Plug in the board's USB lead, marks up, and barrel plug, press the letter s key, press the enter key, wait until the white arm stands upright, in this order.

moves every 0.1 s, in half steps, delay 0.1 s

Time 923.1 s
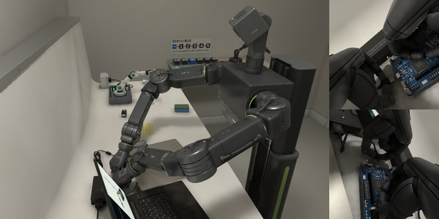C525 R450693479498600495452495413000t515532590i515547591m506537562r492534556l483533550e491611556 L452694460494599508599505514002t515472590i515453591m506463555r491465549l482466544e520618407

Rt499497502i499502502 L500500504497498506500
L499500506
Rt499496502 L501500510
L501500512
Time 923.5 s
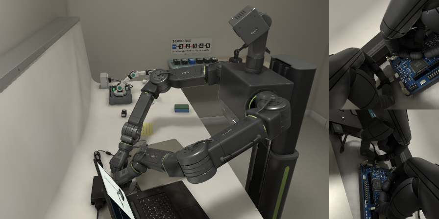C525 R450693479498600495452495413000t515532590i515547591m506537562r492534556l483533550e491611557 L452694461491599506599508515002t515472590i515453591m506463555r491465549l482466544e520619407

L498498514
L499498512
Ri499503502 L499500508
L502500504
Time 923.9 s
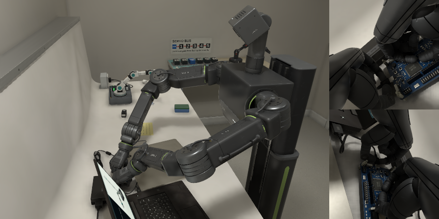C525 R450693479498600495452495413000t515532590i516547591m506537562r492534556l483533550e491611557 L451694463491599506599508515002t515472590i515453591m506463555r491465549l482466544e520619409

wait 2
Rt499496503
hold
R504510500 L500498502
Ri499503502 L500498504
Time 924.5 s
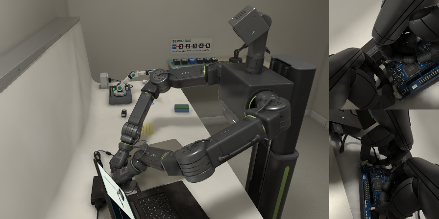C525 R450693479498600495452495413000t515532590i515547591m506537562r492534556l483533550e491611557 L451694463491599506599508515002t514472590i515453592m506463555r491465549l482466544e519620409

hold
L502500504t501497499i501504498
Lt502496499i501505498
Lt502495498m500500499r500499499
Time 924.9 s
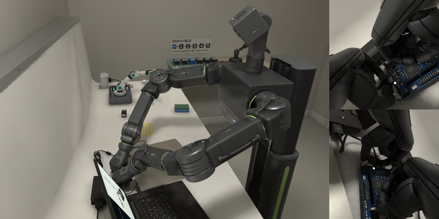C525 R450693479498600495452495413000t514532590i515547591m506537562r492534556l483533550e491611556 L451694463491599506599508515001t514472590i516453592m506463555r491465549l482466544e519620409

Li501506497m500500498l500499499
Lt501494497i501507496r500499498
Rt500496503i499504503 Lt502493497i502508496
hold
Lt502493497
hold
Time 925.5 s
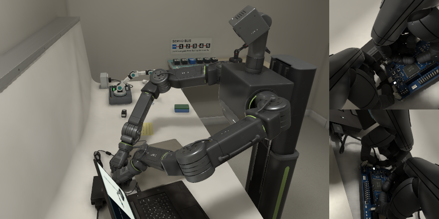C525 R450693479498600495452495413000t514532590i515547592m506537562r492534556l483533550e491611556 L451694463491599506599508515001t514471590i517453592m506463553r491464547l481465543e519620409

L500498502
L500498498
hold
L500500498
hold
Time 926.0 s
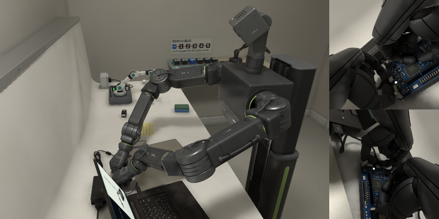C525 R450693479498600495452495413000t514532590i515547592m506537562r492534556l483533550e491611556 L451694463491599506599508515001t515471590i517453592m506463553r491464547l481465543e520620409

hold
hold
R504502502 L502498500t502494498i500507496
R504490502t501496503 L502496500t501498499i500502499
R504472500502508498500 L502484502t500501500i500499500
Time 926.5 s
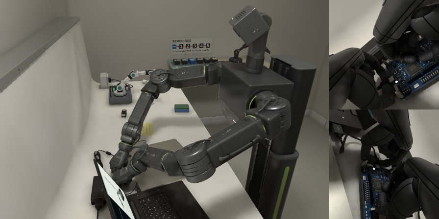C525 R450693479498600495452495413000t514532591i515547592m506537562r492534556l483533550e491611557 L451694463491599506599508515001t515471590i517453592m506463553r491464547l481465543e520620408

R504452500504516498500 L502470500t499501500i500499500e494478497
R504436504506528497500t500502499i500498499 L502452498t499502500i500498500
R503432510506538497500t500503498i501497498 L504440496500502500500t500502500i500498500
R502448518504544496500i501497498 L502432496498512498500t500505500i500494500m500500501r500501501l500500501
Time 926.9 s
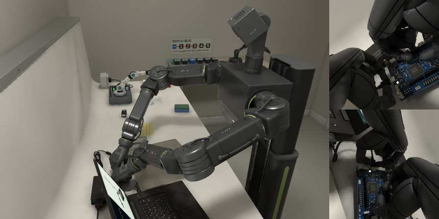C525 R450685479499600498442498419001t515529593i515550594m506537562r492534556l483533550e491605560 L451689463490599506599509515004t515474590i517451592m506463553r491464547l481465543e519615406

R499470526502546498500t499502498 L502432498496526496500t500503500i499495500m500501505r500500503
R498484530502546498500i500499499 L500448504495536495500t500501500i498496499m500501506r500501504l501502503
R498488532500546500500 L501470510497542494500t500499500m500501506r500501502l501503504e499458492
R500490532500546500500 L500486514497544494500m500500504r500502503l501501504
